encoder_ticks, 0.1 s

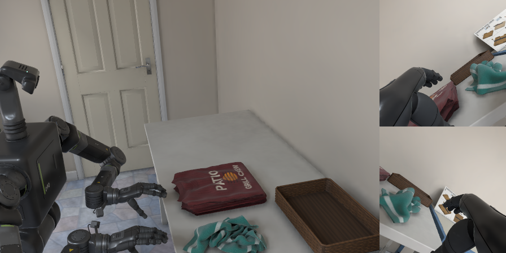R joints 30 49 -80 134 -48 -76 88, 400 -126 896, 72 6 -69, 68 7 73, 96, tips 15 -12 123, 21 106 124, 4 107 126, -12 107 121, -28 105 102. L joints 38 36 -91 132 -49 -98 86, 388 100 901, 73 6 -68, -68 -4 -73, 96, tips 15 12 123, 21 -106 124, 4 -107 125, -12 -107 122, -28 -105 102. Torso joints 295. Base. Camera 556 -1021 1667, -1 93 -38, 100 -2 -7
2392,2605,1141,3573,1504,1184,3054,96,15,-12,123,21,106,124,4,107,126,-12,107,121,-28,105,102,2480,2463,1018,3551,1490,930,3024,96,15,12,123,21,-106,124,4,-107,125,-12,-107,122,-28,-105,102,295,0,0,2048

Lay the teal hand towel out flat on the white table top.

2458,2589,1191,3612,1701,1158,2962,96,15,-12,123,21,106,124,4,107,126,-12,107,122,-28,104,102,2528,2476,1094,3598,1648,935,2974,96,16,12,123,22,-106,124,4,-107,125,-12,-107,122,-28,-105,102,296,0,0,2048
